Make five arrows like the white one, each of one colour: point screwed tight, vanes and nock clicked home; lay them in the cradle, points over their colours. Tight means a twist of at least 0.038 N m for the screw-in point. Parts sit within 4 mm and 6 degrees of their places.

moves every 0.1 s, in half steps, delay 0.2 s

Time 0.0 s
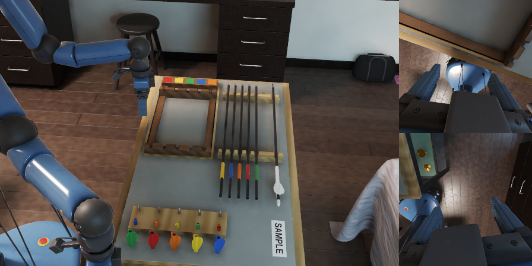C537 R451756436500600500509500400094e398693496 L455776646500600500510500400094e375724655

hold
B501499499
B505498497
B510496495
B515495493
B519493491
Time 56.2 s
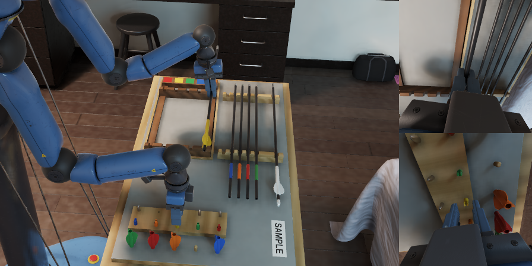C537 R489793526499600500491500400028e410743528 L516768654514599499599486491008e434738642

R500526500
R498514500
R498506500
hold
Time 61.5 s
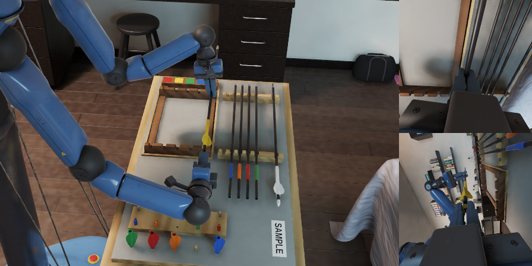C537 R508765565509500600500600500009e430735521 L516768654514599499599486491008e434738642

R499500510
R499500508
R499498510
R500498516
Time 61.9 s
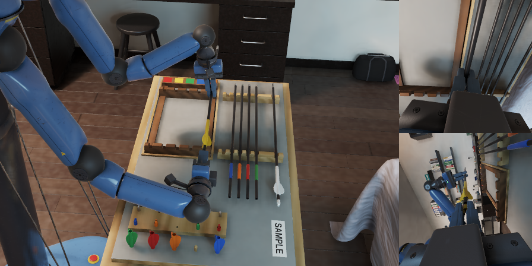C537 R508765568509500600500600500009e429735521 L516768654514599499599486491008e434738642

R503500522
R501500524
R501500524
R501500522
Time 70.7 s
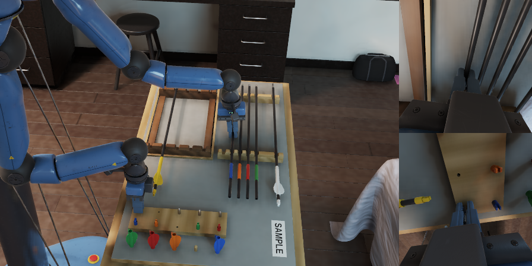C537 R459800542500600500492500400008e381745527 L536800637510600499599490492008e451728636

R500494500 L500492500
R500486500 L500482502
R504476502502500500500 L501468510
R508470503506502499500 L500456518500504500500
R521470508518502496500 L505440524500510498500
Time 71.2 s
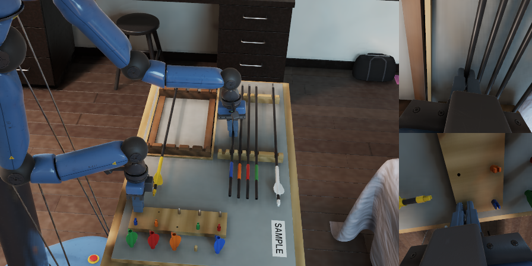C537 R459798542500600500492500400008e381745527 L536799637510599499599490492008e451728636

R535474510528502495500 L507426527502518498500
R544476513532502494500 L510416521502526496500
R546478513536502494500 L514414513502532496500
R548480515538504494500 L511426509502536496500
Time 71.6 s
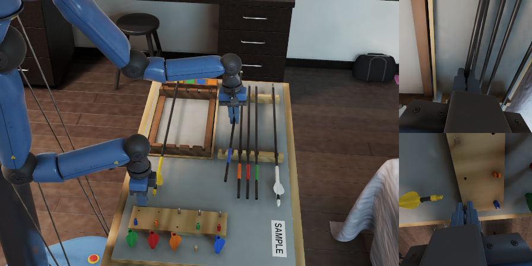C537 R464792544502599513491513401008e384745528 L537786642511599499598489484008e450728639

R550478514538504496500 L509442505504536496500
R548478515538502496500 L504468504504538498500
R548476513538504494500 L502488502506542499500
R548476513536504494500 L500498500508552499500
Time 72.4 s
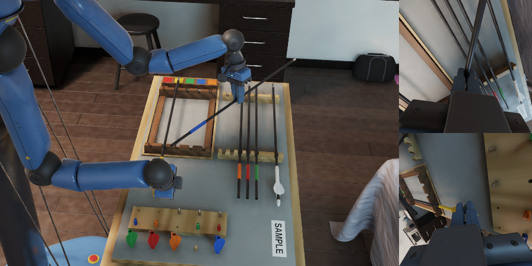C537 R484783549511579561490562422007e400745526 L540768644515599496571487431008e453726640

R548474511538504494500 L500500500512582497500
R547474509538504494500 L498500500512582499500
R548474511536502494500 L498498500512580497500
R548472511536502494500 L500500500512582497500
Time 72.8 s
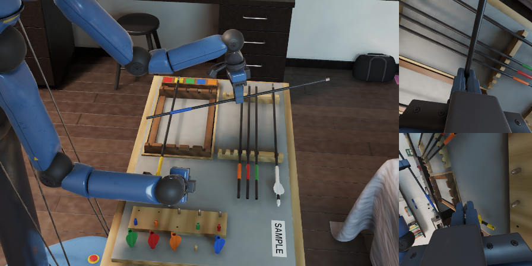C537 R496777552518554582492584446007e408743523 L540768644515599496510495401008e453726640

R547472509538504494500 L500500500512582497500
R547472507538504494500 L500498500514582496500
R545472505536504496500 L498500500514582496500
R539476506532504496500 L500500500512582499500
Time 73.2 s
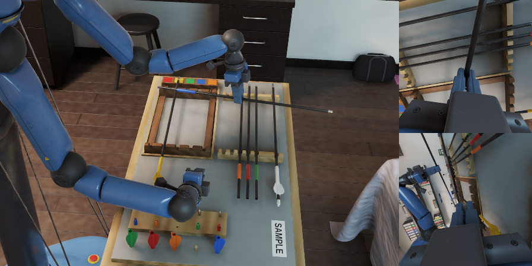C537 R505771554521532593496595469007e419740520 L540768644515599496456503410008e453726640

R533480506526502495500 L500498500512582499500
R521486506516502496500 L500498500512580497500
R509494505508500499500 L498500500512576497500
R503498506 L498500500510566497500
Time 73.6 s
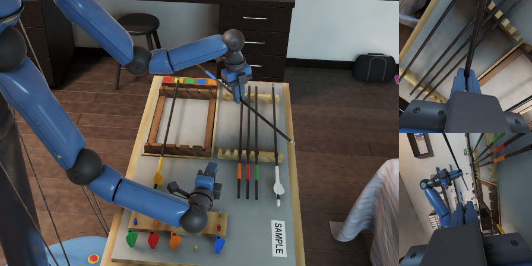C537 R516765555524503597500600497007e430734517 L540768644514599496408512462008e453726640

R500498504500500500500 L498498500508554497500
R500500504 L500498500506538499500
R500500504 L500498500504524500500
R500500504 L500500500502512500500
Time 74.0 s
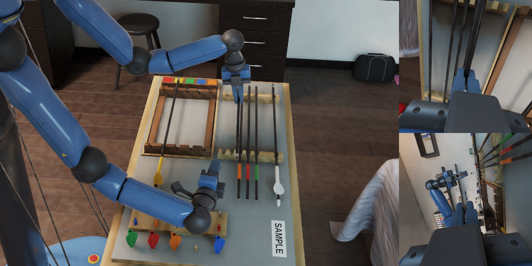C537 R517765556524500597500600500007e432733517 L540768644515599496401515507008e453726640

R500500504 L500500500500504500500
R500498504
R500498504
R498500504
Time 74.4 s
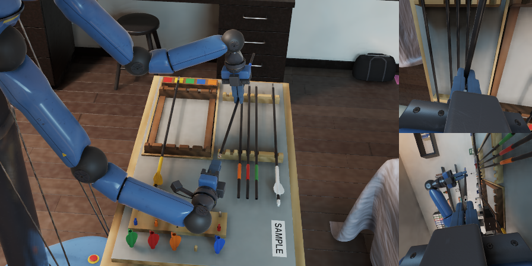C537 R518765557524500597500600500007e432733518 L540768644514599496404515523008e453726640

hold
R500498502
R500498502
hold
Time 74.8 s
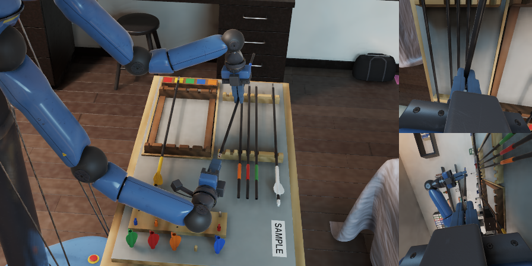C537 R518765558524500597500600500007e432733518 L540768644514599496404515524008e453726640

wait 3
R500500500
L498498500
hold
L498500500
hold
hold
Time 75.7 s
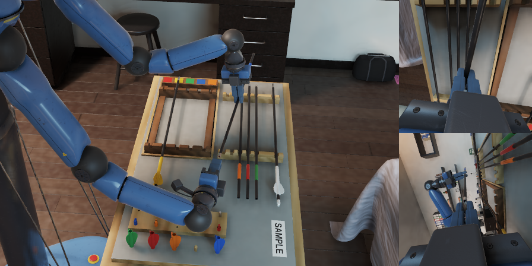C537 R518765558524500597500600500007e432733518 L540768644514599496404515523008e453726640

R500498502499500494500
R500498504497500488500
R501498506496500482500
R501498508493500479500
R503500510493500477500
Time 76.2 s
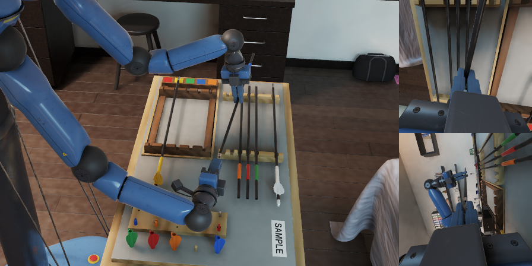C537 R518765558524500597503600499007e432733518 L540768644514599496404515523008e453726640

R501500510493500475500
R501498508493500471500
R501500508492500467500
R503500508492500465500
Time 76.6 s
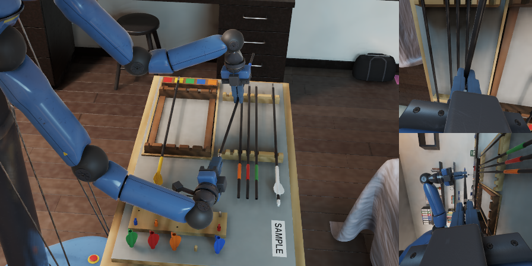C537 R518765561524501597522597494007e432733519 L540768644514599496404515523008e453726640

R503498508492500467500
R501498510495500474500
R501500510496500484500
R501500506499500492500
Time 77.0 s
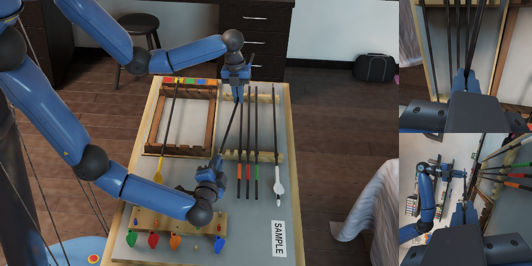C537 R519764562524501597546588488007e432733520 L540768644514599496404515523008e453726640

R500500504500500504500
R500500504509500545500
R498498502520500586500
R498498502524500604500
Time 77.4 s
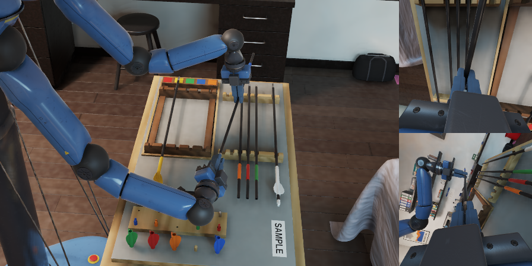C537 R519765563524500597552585487007e433733520 L540768644515599496404515523008e453726640

R500500500525500608500
R500500498527500608500
R498500498527500608500
R498498496524500606500
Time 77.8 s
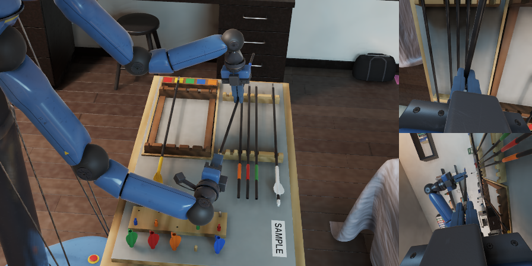C537 R519765563524501597483599503007e433733520 L540768644514599496404515523008e453726640

R498498496524500606500
R500500496526500606500
R500500498526500606500
R500498498524500606500
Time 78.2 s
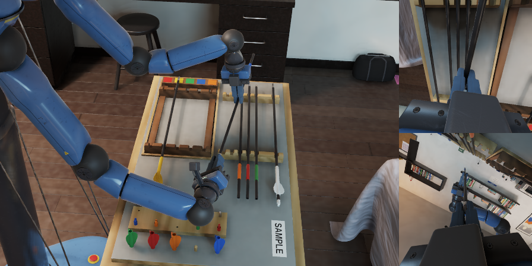C537 R519765563524501597417553520007e433733520 L540768644514599496404515524008e453726640

R498498498524500606500
R498500498524500606500
R500500498524500606500
R500498498524500606500
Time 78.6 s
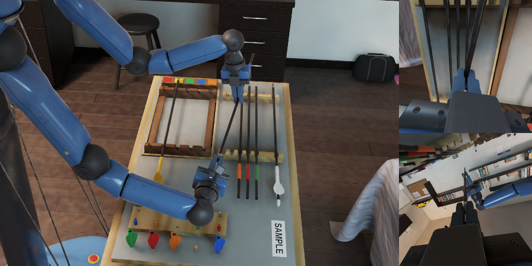C537 R519765563524500597407473523007e433733520 L540768644514599496404515524008e453726640

R500498498525500608500
R498500498525500608500
R498500498524500600500
R498498498515500561500
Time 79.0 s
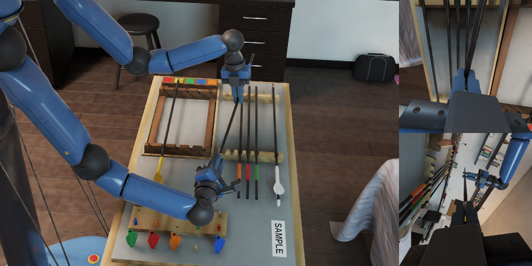C537 R519765563524500597457410511007e433733520 L540768644514599496404515523008e453726640

R500498496504500520500
hold
hold
R500500498500500500512
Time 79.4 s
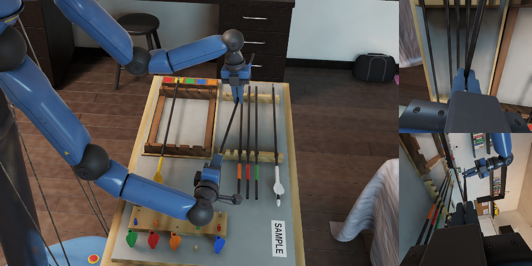C537 R519765563524500597503400499007e433733520 L539768644514599496404515523008e453726640

hold
hold
hold
R498500500499500492500
R498500500489500455500
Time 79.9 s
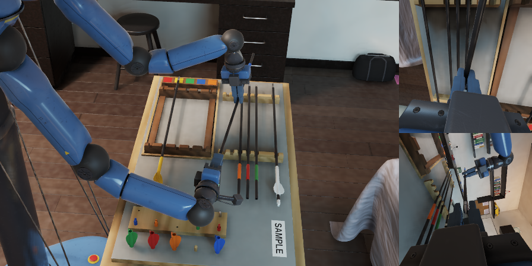C537 R519765563524500597504400499019e433733520 L540768644514599496404515523008e453726640

R498498500480500414500
R500498500476500396500
R500500500476500396500
R500500500476500396500
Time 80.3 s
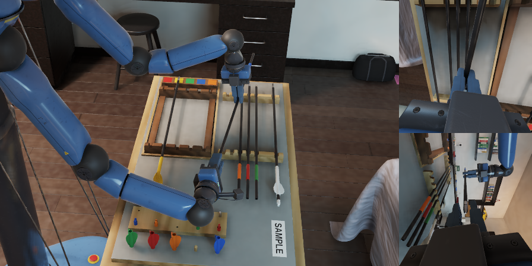C537 R519764563524500597470405508019e433733520 L540768644514599496404515523008e453726640

R500500500476500394500
R500500500476500394500
R498498500476500394500
R498498502476498394500
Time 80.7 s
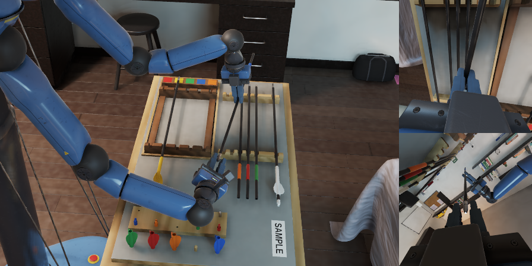C537 R519765563524500597412458522019e433733520 L540768644514599496404515523008e453726640

R500500502476498394500
R500500500476500394500
R500498500476500394500
R500498500476500394500
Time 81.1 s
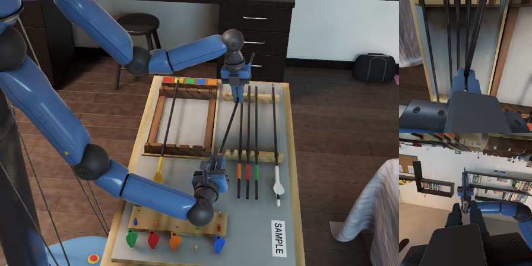C537 R519765563524500597410539522019e433733520 L540768644514599496404515523008e453726640

R500500500476500394500
R498500500476500396500
R500498500476500394500
R500500500476500394500
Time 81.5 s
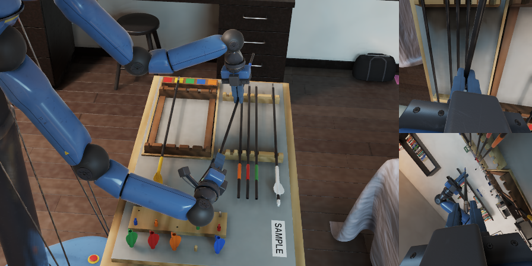C537 R519765563524500597467594508019e433733520 L540768644514599496404515523008e453726640

R500500500476500394500
R498498500474500394500
R498498500474500396500
R500500502476500396500
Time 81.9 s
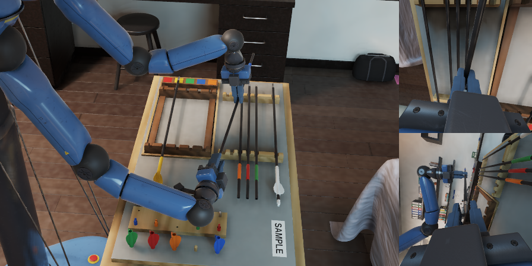C537 R519765563524500597546588489019e433733520 L540768644514599496404515523008e453726640

R500500502476500394500
R500500500476500394500
R500500500476500394500
R500500500476500394500
